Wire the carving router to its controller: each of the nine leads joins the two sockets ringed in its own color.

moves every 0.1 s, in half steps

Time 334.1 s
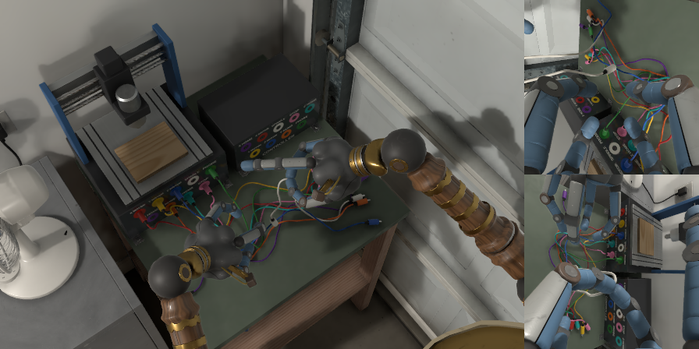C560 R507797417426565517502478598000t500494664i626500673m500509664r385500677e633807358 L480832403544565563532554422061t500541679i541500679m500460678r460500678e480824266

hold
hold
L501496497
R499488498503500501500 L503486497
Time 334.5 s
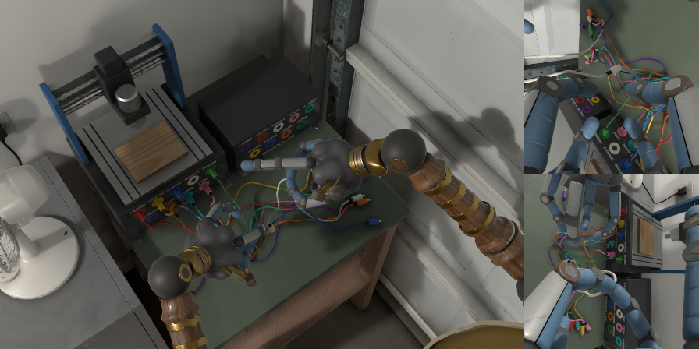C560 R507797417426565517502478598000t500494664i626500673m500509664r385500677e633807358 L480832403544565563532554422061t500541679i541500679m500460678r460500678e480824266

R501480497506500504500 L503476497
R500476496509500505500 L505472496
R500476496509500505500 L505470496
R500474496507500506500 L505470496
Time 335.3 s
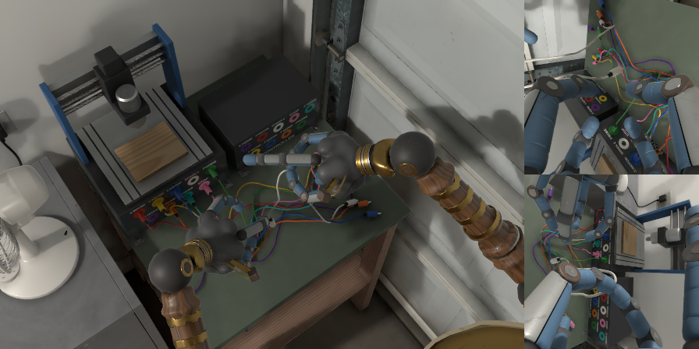C560 R507788417422558523504467594000t500494664i626500673m500509664r385500677e634808356 L482823402543565563532554422061t500541679i541500679m500460678r460500678e479823268

hold
hold
hold
hold
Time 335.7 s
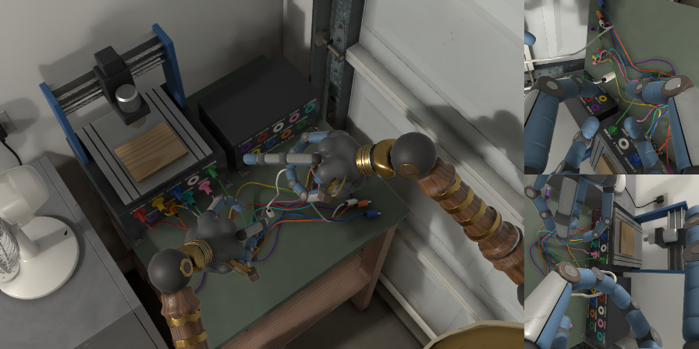C560 R507787417421557524504467594000t500494664i626500673m500509664r385500677e633808355 L482823402544565563532554422061t500541679i541500679m500460678r460500678e479823268

hold
hold
hold
hold
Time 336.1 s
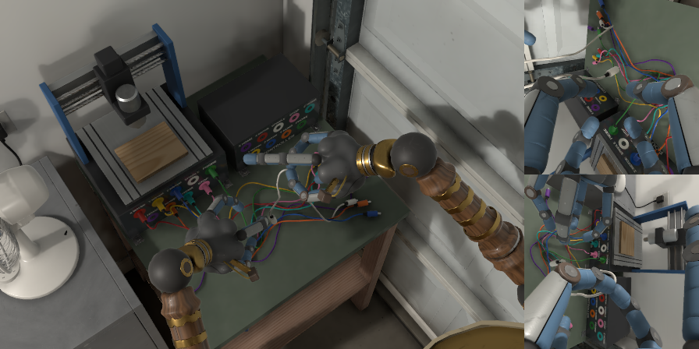C560 R507787417421557524504467594000t500494664i626500673m500509664r385500677e633808355 L482823402544565563532554422061t500541679i541500679m500460678r460500678e479823268

hold
hold
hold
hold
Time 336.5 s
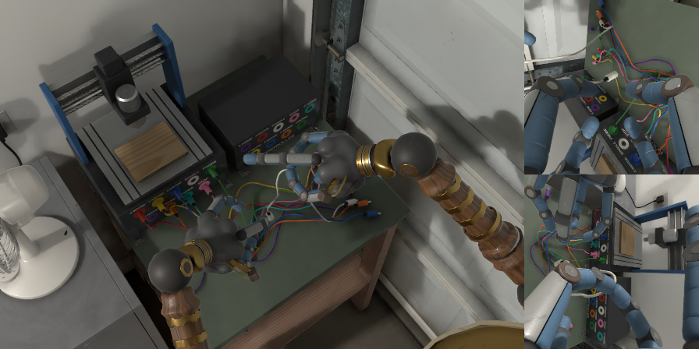C560 R507787417421557523504467594000t500494664i626500673m500509664r385500677e633808355 L482823402544565563532554422061t500541679i541500679m500460678r460500678e479823268

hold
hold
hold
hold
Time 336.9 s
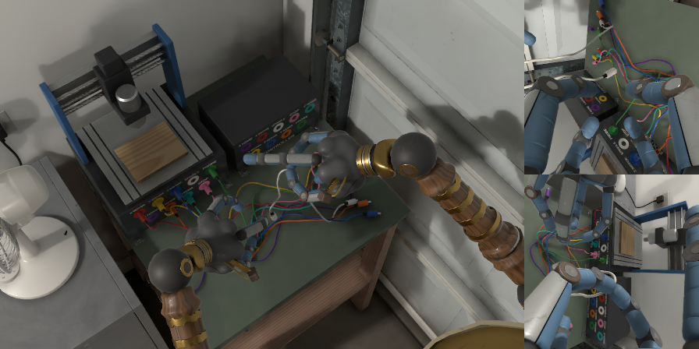C560 R507787417421557523504467594000t500494664i626500673m500509664r385500677e633808355 L482823402544565563532554422061t500541679i541500679m500460678r460500678e479823268

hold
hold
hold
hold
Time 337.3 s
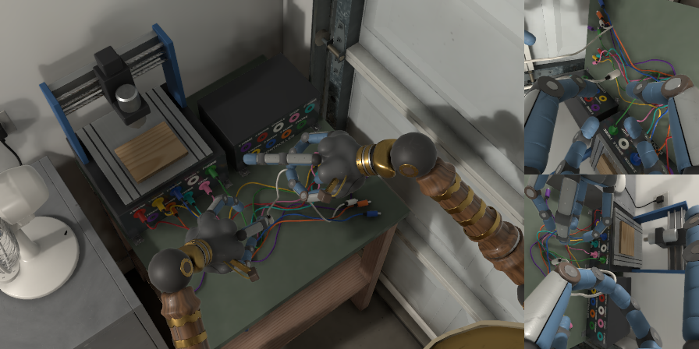C560 R507787417421557523504467594000t500494664i626500673m500509664r385500677e633808355 L482823402544565563532554422061t500541679i541500679m500460678r460500678e479823268

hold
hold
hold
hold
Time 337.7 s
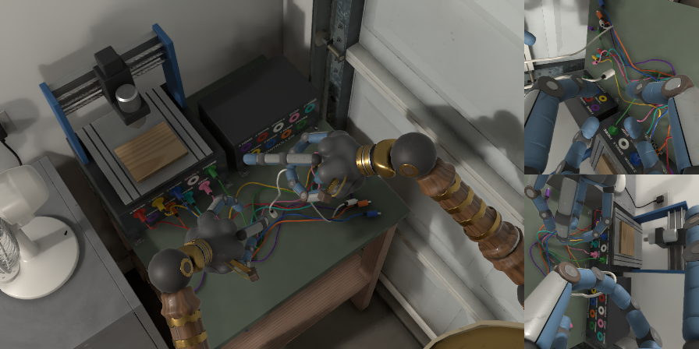C560 R507787417421557524504467594000t500494664i626500673m500509664r385500677e633808355 L482823402544565563532554422061t500541679i541500679m500460678r460500678e479823268

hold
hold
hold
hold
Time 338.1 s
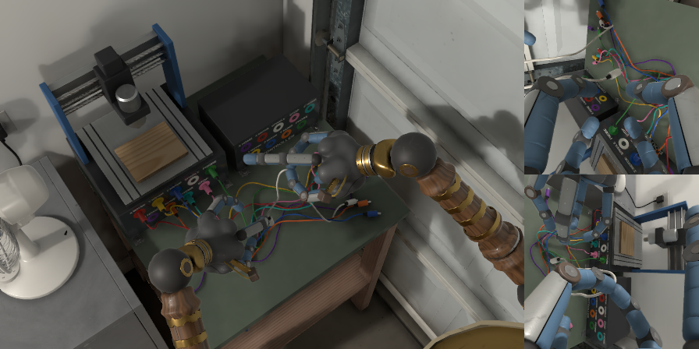C560 R507787417421557523504467594000t500494664i626500673m500509664r385500677e633808355 L482823402544565563532554422061t500541679i541500679m500460678r460500678e479823268

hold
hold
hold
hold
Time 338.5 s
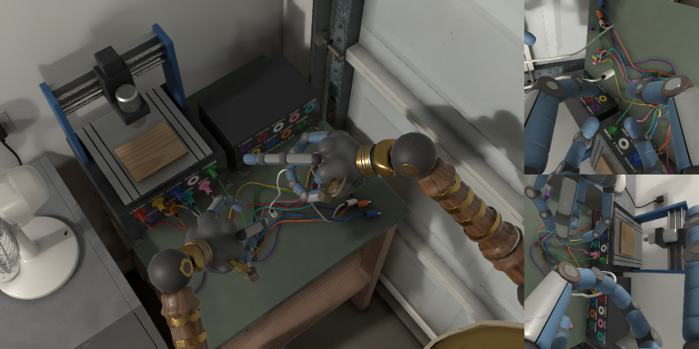C560 R507787417421557523504467594000t500494664i626500673m500509664r385500677e633808355 L482823402544565563532554422061t500541679i541500679m500460678r460500678e479823268

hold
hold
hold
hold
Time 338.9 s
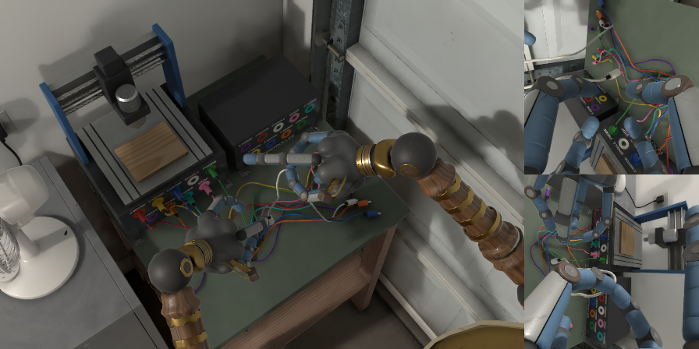C560 R507787417421557523504467594000t500494664i626500673m500509664r385500677e633808355 L482823402544565563532554422061t500541679i541500679m500460678r460500678e479823268

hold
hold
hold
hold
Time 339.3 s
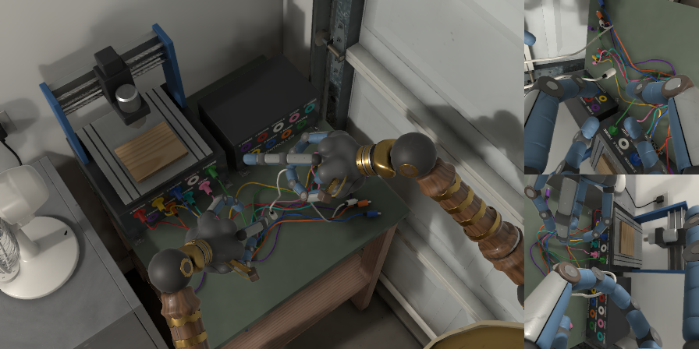C560 R507787417421557523504467594000t500494664i626500673m500509664r385500677e633808355 L482823402544565563532554422061t500541679i541500679m500460678r460500678e479823268

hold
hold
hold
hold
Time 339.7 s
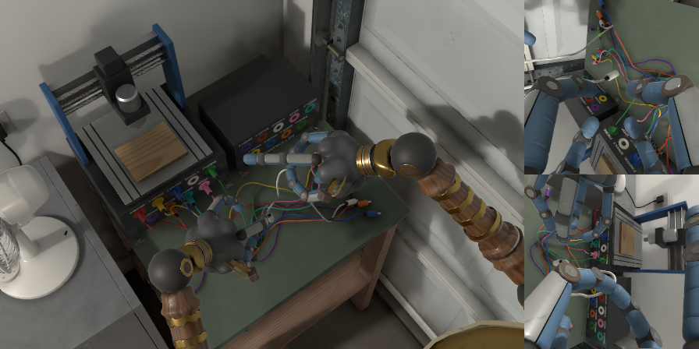C560 R507787417421557524504467594000t500494664i626500673m500509664r385500677e633808355 L482823402544565563532554422061t500541679i541500679m500460678r460500678e479823268

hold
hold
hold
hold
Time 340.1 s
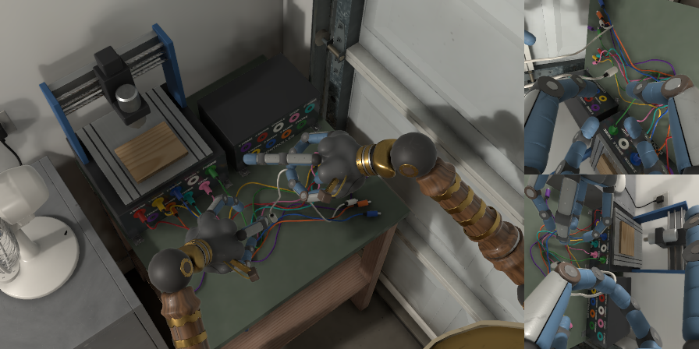C560 R507787417421557523504467594000t500494664i626500673m500509664r385500677e633808355 L482823402544565563532554422061t500541679i541500679m500460678r460500678e479823268

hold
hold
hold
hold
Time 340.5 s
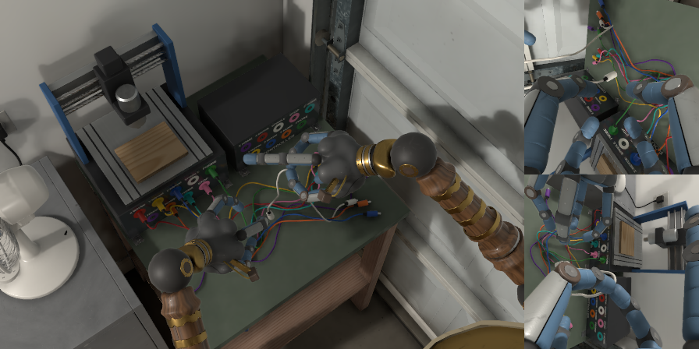C560 R507787417421557523504467594000t500494664i626500673m500509664r385500677e633808355 L482823402544565563532554422061t500541679i541500679m500460678r460500678e479823268

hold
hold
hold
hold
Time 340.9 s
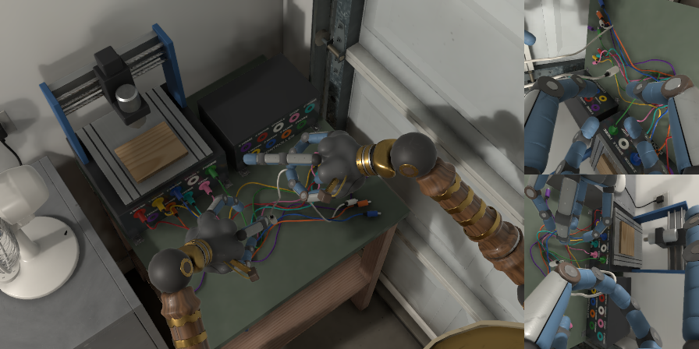C560 R507787417421557523504467594000t500494664i626500673m500509664r385500677e633808355 L482823402544565563532554422061t500541679i541500679m500460678r460500678e479823268

L508518514494518507500
L516538530488538516500
R499498498 L518542536486542517500
L518538531487538515500
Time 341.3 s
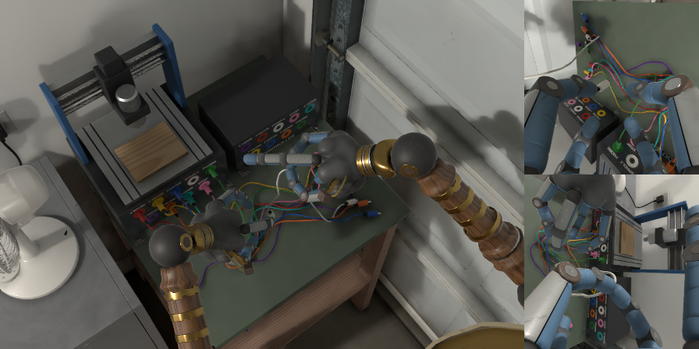C560 R507787417421557524504467594000t500494664i626500673m500509664r385500677e633808355 L485831408550573548509550414061t500541679i541500679m500460678r460500678e475816279

L522528525491528510500
L527520521495520509500t500498500i498500500m500501500r502500500
L531514517496512506500t500492500i492500500m500507500r507500500
L531510517498508505500t500488500i489500500m500511500r511500500
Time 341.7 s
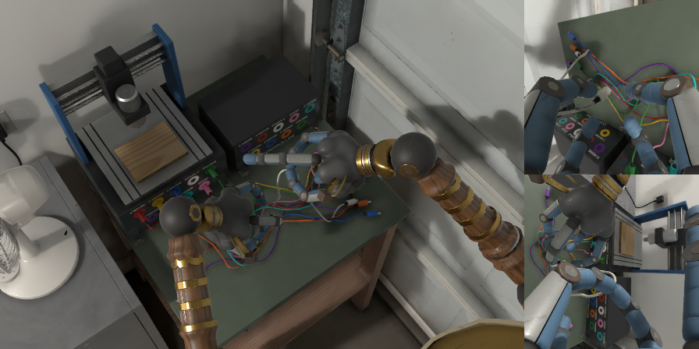C560 R507787417421557524504467594000t500494664i626500673m500509664r385500677e633808355 L491836413552578535491545411056t500538679i538500679m500461678r462500678e473810289

L530510518497506503500t500488500i488500500m500511500r511500500
L527508517499504503500t500495500i495500500m500504500r504500500
L517504510501502502500t500495500i495500500m500504500r505500500
Lt500495500i495500500m500504500r505500500
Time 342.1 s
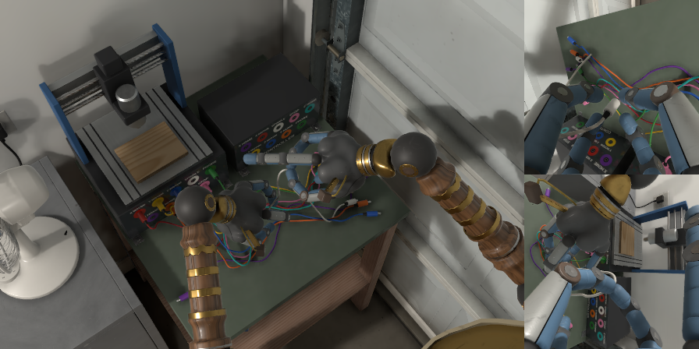C560 R507787417421557523504467594000t500494664i626500673m500509664r385500677e633808355 L496839417551580532487544411036t500527679i528500679m500471679r471500679e474807293

L498498496500500500500t500495500i495500500
Lt500495500i495500500m500505500r505500500
Lt500495500i495500500m500505500r505500500
Lt500495500i495500500m500505500r505500500
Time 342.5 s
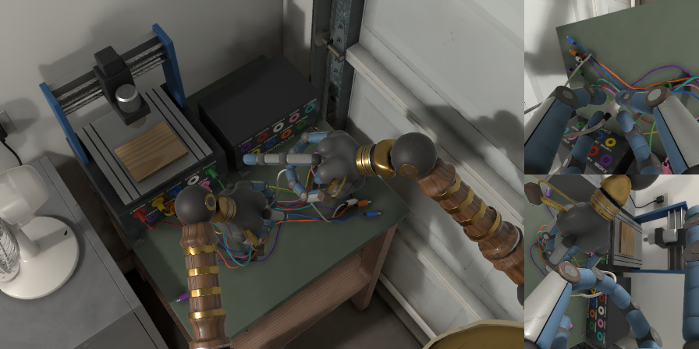C560 R507787417421557524504467594000t500494664i626500673m500509664r385500677e633808355 L496839416551580532487544411024t500520679i522500679m500476679r477500679e474807293

Lt500495500i494500500m500505500r505500500
Lt500495500i494500500m500505500r505500500
Lt500495500i494500500m500505500r505500500
Lt500495500i494500500m500505500r506500500
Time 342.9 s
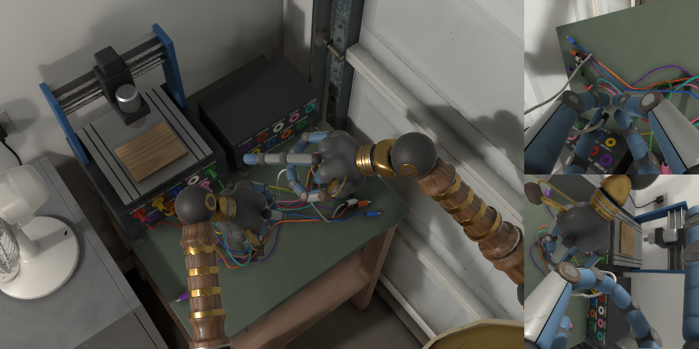C560 R507787417421557524504467594000t500494664i626500673m500509664r385500677e633808355 L496839417551580532487544411013t500514680i516500680m500481679r482500679e474807293

Lt500499499i493500499m500501499r506500499
Lt500491495i487500493m500513493r512500493
Lt500483489i477500483m500524484r523500484
Lt500478485i468500476m500532478r532500477
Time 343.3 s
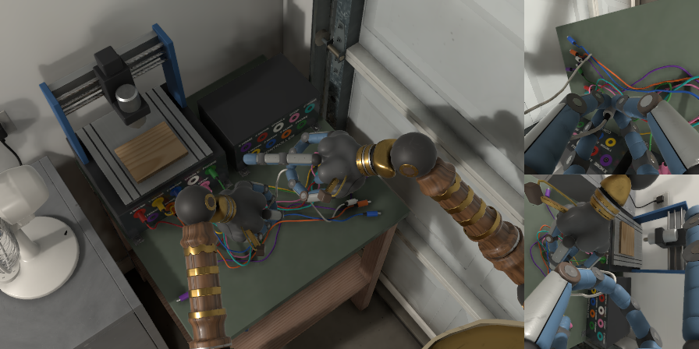C560 R507787417421557523504467594000t500494664i626500673m500509664r385500677e633808355 L496839417551580532487544411009t500512679i513500679m500483678r485500679e474807293

Li470500477r531500478
Li471500479m500530480
Lt500480487
Li471499479
R501498497500502500500i501500499
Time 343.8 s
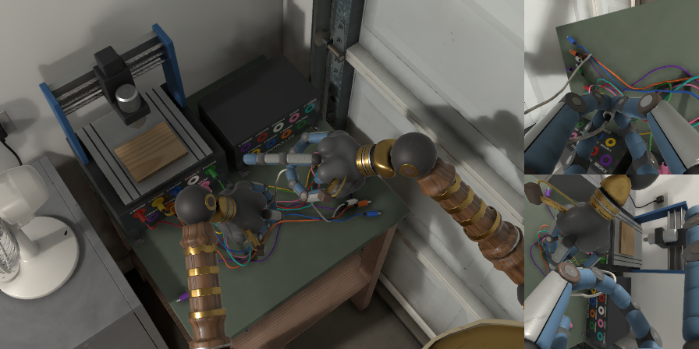C560 R507787417421557523504467594000t500494664i626500673m500509664r385500677e633808355 L496839417551580532487544411008t500511678i512500678m500483678r485500679e474807293

R505502502503506503500t500502494i505500496m500493492r492500496
R513504510507512506500t500490498i510500493m500506497r483500491e501522467 L499496498502502504500
R525500517512520512500t500485498i514500490m500516499r472500482e495540439 L490498502505510522500
R535496526516530517500t500486501i514500489m500517502e480558410 L482500508509516540500
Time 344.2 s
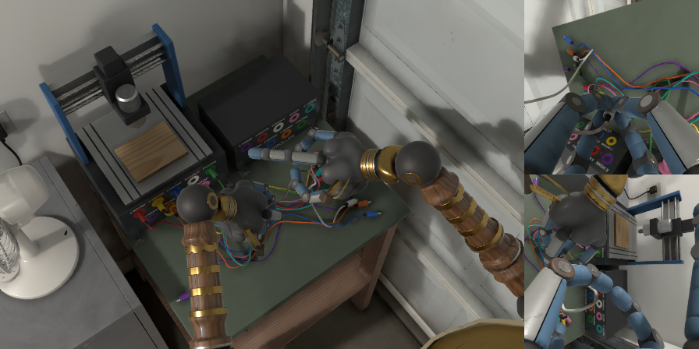C560 R510788420421552533514463592010t500485662i636500666m500514661r367500668e633813347 L495839417547583531481544412008t500511678i512500678m500483678r485500679e474806294

R540496531519534518500t500489501i510500491m500512502e461566397 L480500509509518544500
R540496531519534518500r495500495e443564392 L482498508509516540500
R531496526515528515500r498500498e443548411 L483500510510516542500
R514496511508516508500r498500498 L481502511509520546500
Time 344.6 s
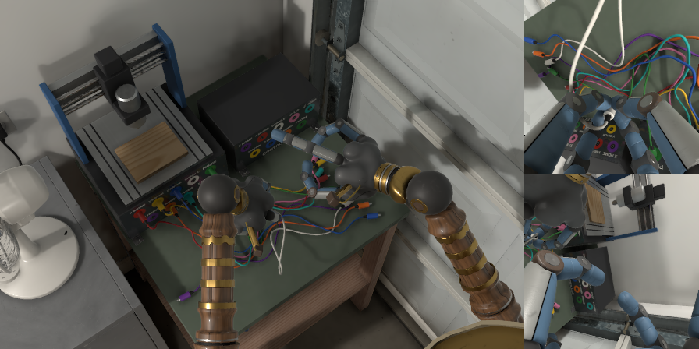C560 R518787428426536557540456580032t500474663i645500658m500526663r357500660e623826325 L490840420523592533456540420008t500511678i512500678m500483678r485500679e473804296

R503498501i501500500r496500496 L479502512509520551500
L479504512509520551500
L478504510511520550500
Rr497500497 L475504509512520552500
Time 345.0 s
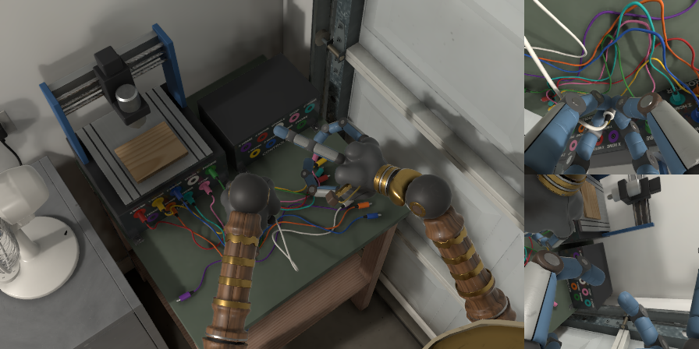C560 R519787429427535559542455579032t500474662i647500657m500526663r357500660e621827324 L484841423494592539431524431008t500511678i512500678m500483678r485500679e473804296

L475508507512520552500
L475510507511520550500
Rr497500497 L473512508511520550500
L470514507511522550500
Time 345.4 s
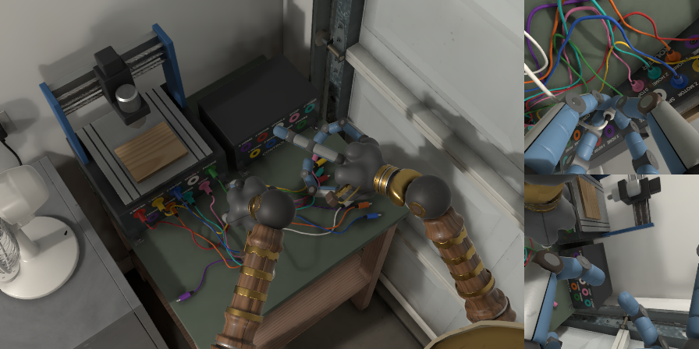C560 R518786428427535559542455579032t500474662i646500658m500526663r358500661e621827324 L477843426467581549417500445008t500511678i512500678m500483678r485500679e473807293

L470514507511522550500
Rr497500497 L470516507512520552500
L470516507512520552500e488514477
Rr497500497 L466516506511520550500
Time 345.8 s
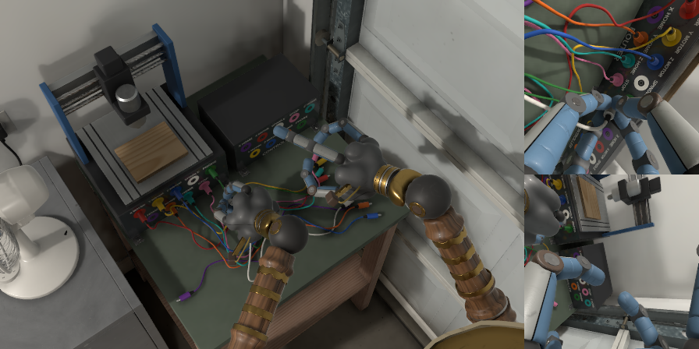C560 R519786428427535559542455579032t500474662i646500658m500526663r359500662e621827324 L470846429449560562415470457008t500511678i512500678m500483678r485500679e471810287

Rr497500497 L464516507511522550500
Rr497500497 L462516508511522550500
Rr497500497 L457514510513520549500
Rr497500497 L452514510513522549500
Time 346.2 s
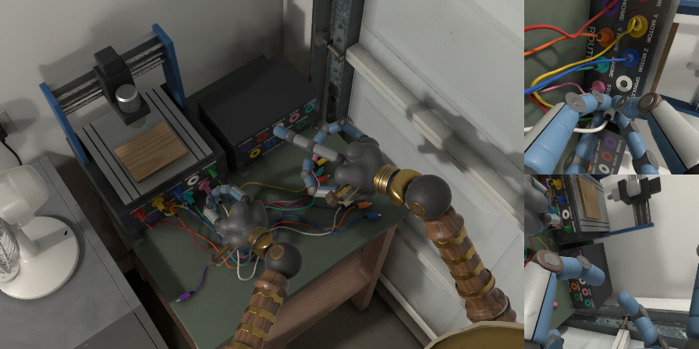C560 R518786428427535559542455579032t500474662i646500658m500526663r362500664e621827324 L461848432442533574425442467008t500511678i512500678m500483678r485500679e468813282

L460512509510518542500
Rr495500496 L479506503
Rr494500495 L495500498502502504500
hold
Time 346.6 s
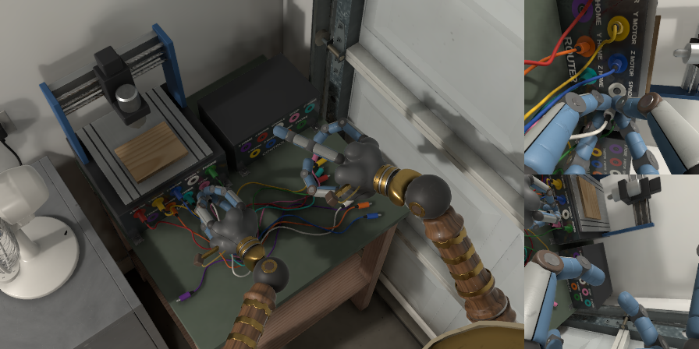C560 R518787428427535559542455579032t500474662i646500658m500526663r361500663e621827324 L456849434443519580435431470008t500511678i512500678m500483678r485500679e465813280

Rr495500496
Rr495500496
Rr495500496
Rr497500497 L497498497
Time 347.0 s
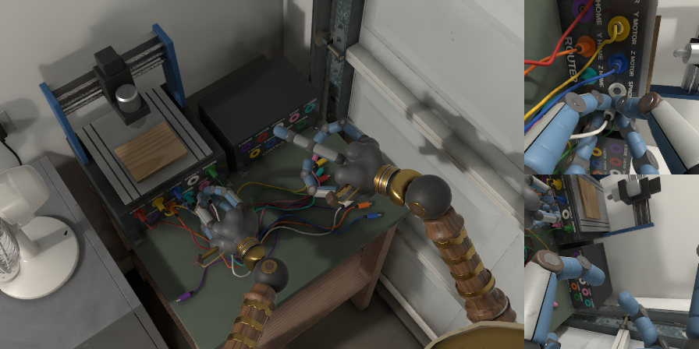C560 R518786428427535559542455579032t500474662i646500658m500526663r356500660e621827324 L456849434443519580434431470008t500511678i512500678m500483678r485500679e465813280

R498498496 L497496497
hold
hold
hold
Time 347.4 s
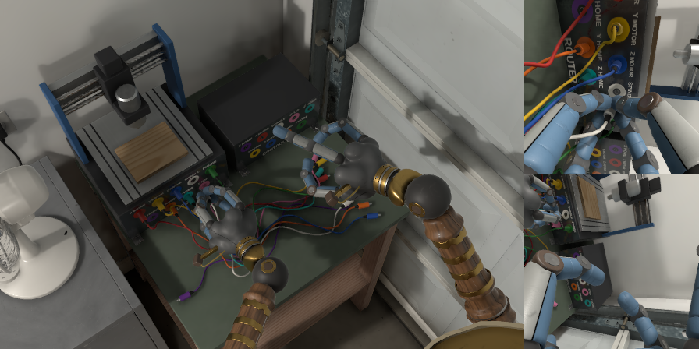C560 R518786428427535559542455579032t500474662i646500658m500526663r354500658e621827324 L456849434443519580434431470008t500511678i512500678m500483678r485500679e465813280

L490498511499500498500
L479496522496500495500
L477494528493498494500
L481498526494498496500
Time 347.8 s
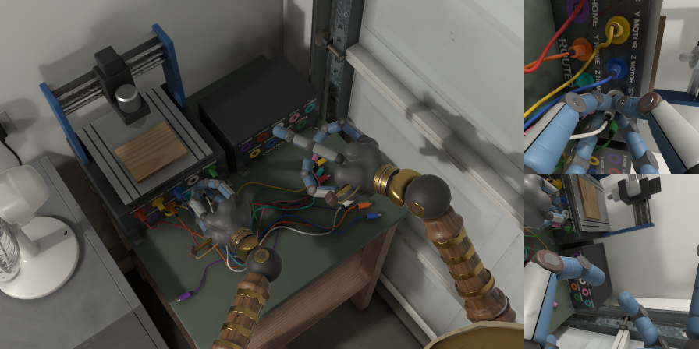C560 R518787428427535559542455579032t500474662i646500658m500526663r354500658e621827324 L452849439443524579433432472008t500511678i512500678m500483678r485500679e464810284

L483496521495500498500
L487496515497500499500
L492496506
hold
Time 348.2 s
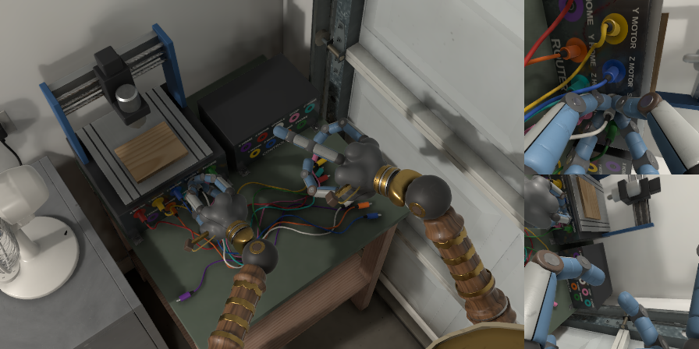C560 R518786428427535559542455579032t500474662i646500658m500526663r354500658e621827324 L450849442443525578432432473008t500511678i512500678m500483678r485500679e464807288

hold
L493498503
L492498506
L489498509
L486500513
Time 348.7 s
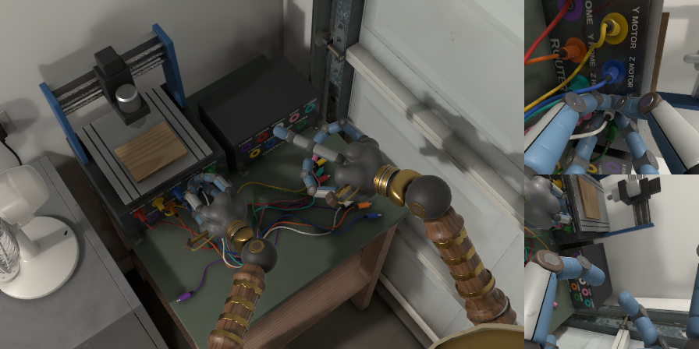C560 R518786428427535559542455579032t500474662i646500658m500526663r354500658e621827324 L450849442443525578432432473008t500511678i513500678m500483678r486500678e464807289

L483500516497500497500
L479498522493498494500
L478502525499494498500
L479504527506490504500
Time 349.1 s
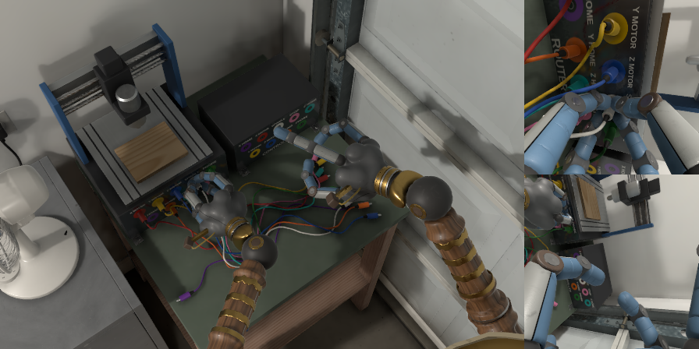C560 R519786427427535559542455579032t500474662i646500658m500526663r354500658e621827324 L450849443442527577432432472008t500510677i513500678m501483678r486499677e465805291

L476506526510498507500
L475508522508510508500
L472504521500516500500
L470500522493514494500
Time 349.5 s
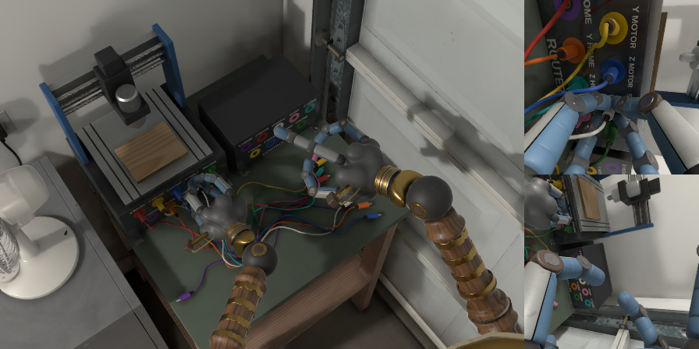C560 R519786428427535559542455579032t500474662i646500658m500526663r354500658e621827324 L450849443444521580433431471008t500510677i513500678m501483678r486499677e465806290

L474500525491502495500
L479502527495492498500
hold
L479502527499498498500
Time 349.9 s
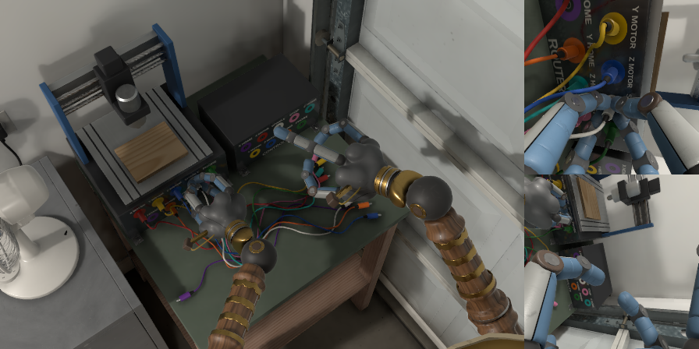C560 R519786428427535559543455579032t500474662i646500658m500526663r354500658e621827325 L450849443443524579433431472008t500510677i513500678m501483678r486499677e465806290

L476502526
hold
L477502523i470500479r528501481
L487502510503502503500t500488492i478500485m499524486r521501487
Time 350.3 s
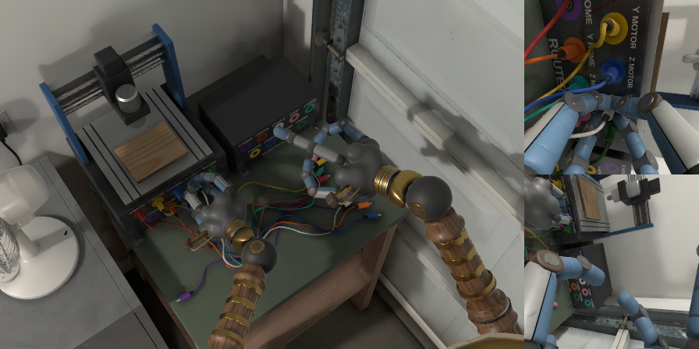C560 R519786428427535559542455579032t500474662i646500658m500526663r354500658e621827325 L450849443443524579433432472008t500510677i513500678m501483678r486499677e465806290

L495504498508502508500t500500498i494500495m499509495r506501496
L498502495506502504500t500508501i505500500m499499500r496501501
L500498496t500509502i507499501m499497501r495500501
L503496492500500500500t500508502i507499501m500496501r494499501
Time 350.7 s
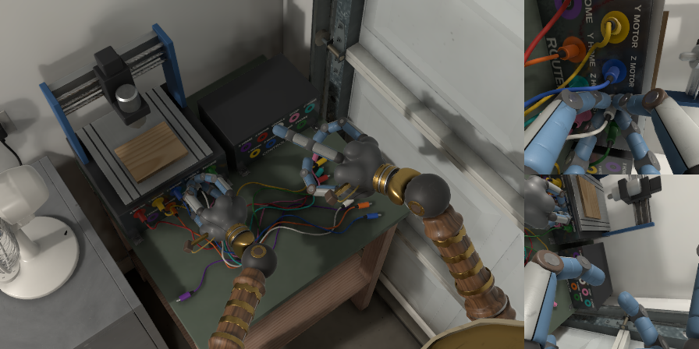C560 R518787429427535559542455579032t500474662i646500658m500526663r354500658e621827324 L450850443443519580434431470014t500516677i517500678m500482678r484501677e465808289

L509494490t500507502r494499502
L508496492t500505502i501500501m500499500r498500501
Lt500500501
Lt500498500i499500500r501500500
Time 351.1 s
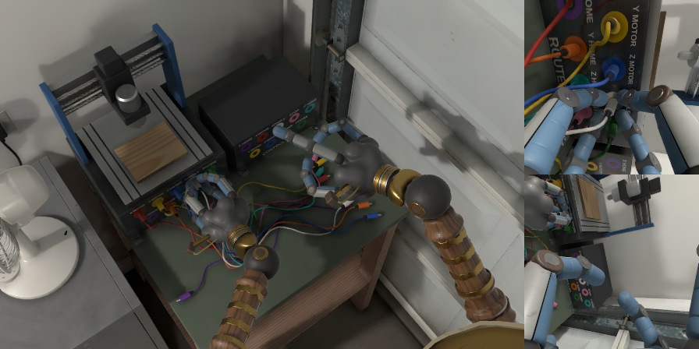C560 R518786428427535559542455579032t500474662i646500658m500526663r354500658e621827324 L451849442443519580435431470023t500523680i521500679m500480679r479500679e465808288

Lt500496499i497500500m500502500r503500500
Lt500493499i494500500m500505500r505500500
Lr506500500
Lt500495500i494500499m500505500r506500499
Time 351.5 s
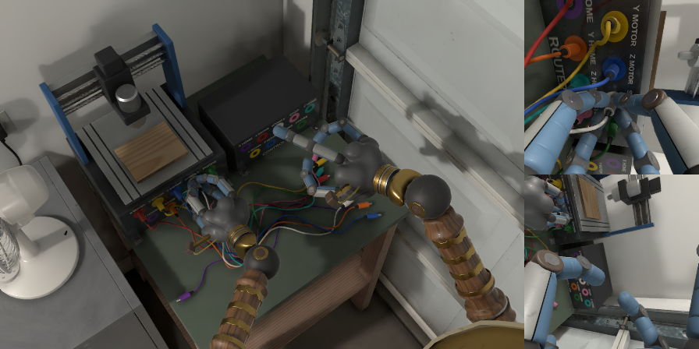C560 R518786428427535559542455579032t500474662i646500658m500526663r354500658e621827324 L451850442443519580435431470013t500516679i517500680m500483679r483500679e465808288

Lt500495500i499500499m500500499r506500500
Lt500496498i492500496m500506497r506500497
Lt500488493i479500489m500520490r519500489
Lt500484490i473500484m500526485r525500484
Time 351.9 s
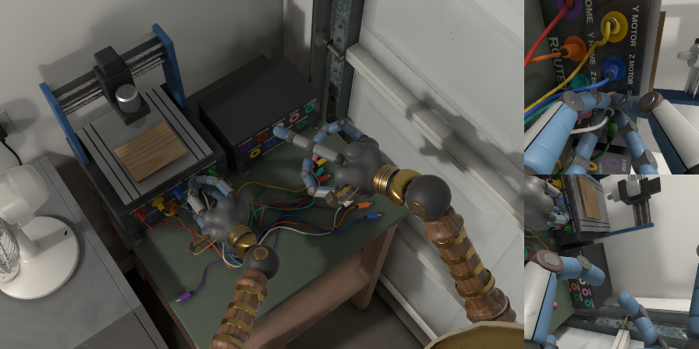C560 R518786428427535559542455579032t500474662i646500658m500526663r354500658e621827324 L451849442443519580435431470010t500513679i515500679m500484679r486500679e465808288

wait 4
L503498497
hold
Lt500483490i473500483m500525484r525500484
Lt500485490i475500484m500524485r524500484
Lt500483490i473499483m500525484r525500484
Lt500480487i469499479m500529480r530500479
L497498499t500478486i467499477m500532478r532500477
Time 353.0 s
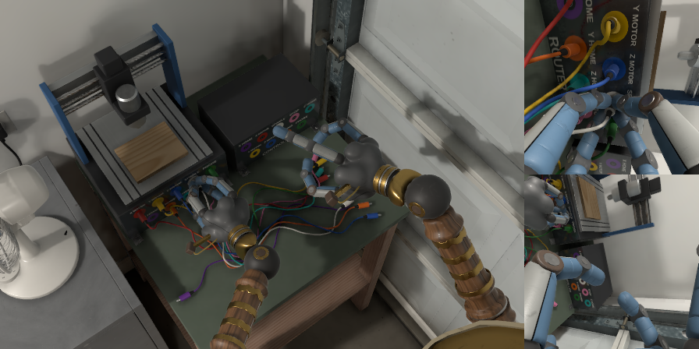C560 R518786428427535559542455579032t500474662i646500658m500526663r354500658e621827324 L451849442443519580435431470008t500513679i514501679m500485679r486500679e465808288

L493498505
L488498512496500495500
L483496521493498494500
L484500524497492499500
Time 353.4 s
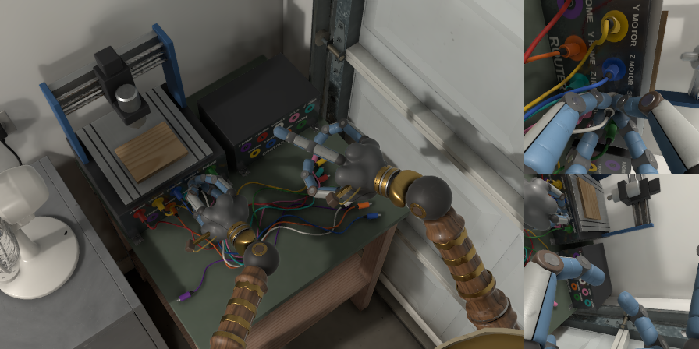C560 R519786428427535559542455579032t500474662i646500658m500526663r354500658e621827324 L451849442442522578434431471007t500513678i514501679m500485678r487500678e465807289

L485506526507488506500
L482508523513498510500
L478510519513512510500
L472506517501520502500
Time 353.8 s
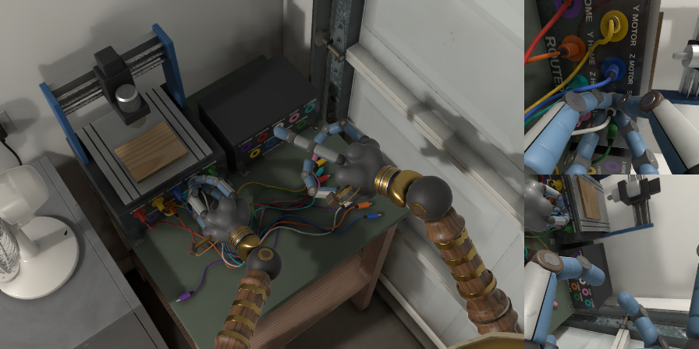C560 R519786428427535559542455579032t500474662i646500658m500526663r354500658e621827324 L451850442442513581437430466007t500514679i514502679m500487678r487501678e468806292

L472500517490520493500
L476498519490504493500
L482500523497490497500
L484502524
